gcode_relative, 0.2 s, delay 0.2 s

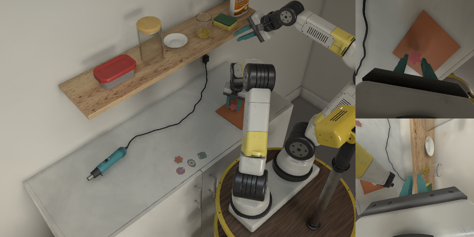R 493 -177 508, 73 19 -65, 63 16 76, 17. L 509 -205 62, 11 -5 -99, -87 -49 -7, 42. Camera -388 847 1444, 54 -42 -73, -64 -77 -4

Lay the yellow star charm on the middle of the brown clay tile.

T2 G91 G1 X-2.7 Y-7.7 Z-16.0 A0.6 B1.1 C-0.5 S35.8
